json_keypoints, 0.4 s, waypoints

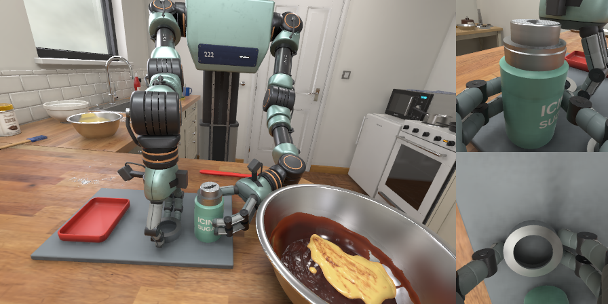R 648 -177 938, 0 0 -100, -97 22 1, 50, tips 0 -34 145, 12 33 146, -12 34 146. L 651 -86 967, 45 -87 -17, -89 -46 0, 51, tips 0 34 145, 12 -34 146, -12 -34 146. Base. Camera 990 -114 1249, -91 15 -38, 13 99 6
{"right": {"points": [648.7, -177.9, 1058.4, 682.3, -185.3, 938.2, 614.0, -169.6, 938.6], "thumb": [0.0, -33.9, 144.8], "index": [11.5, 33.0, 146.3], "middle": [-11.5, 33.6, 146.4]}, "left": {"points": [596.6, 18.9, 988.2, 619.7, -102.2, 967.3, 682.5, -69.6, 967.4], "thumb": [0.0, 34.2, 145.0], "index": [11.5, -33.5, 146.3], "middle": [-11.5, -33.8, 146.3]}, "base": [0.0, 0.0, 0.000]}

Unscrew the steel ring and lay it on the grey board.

{"right": {"points": [648.4, -177.6, 1058.1, 685.5, -185.9, 937.9, 610.4, -168.6, 938.3], "thumb": [0.0, -37.3, 145.0], "index": [11.5, 36.0, 146.3], "middle": [-11.5, 36.6, 146.4]}, "left": {"points": [596.5, 18.9, 988.5, 626.1, -98.9, 967.7, 676.0, -73.0, 967.7], "thumb": [0.0, 0.4, 132.2], "index": [11.5, -5.7, 138.4], "middle": [-11.5, -6.0, 138.4]}, "base": [0.0, 0.2, 0.000]}
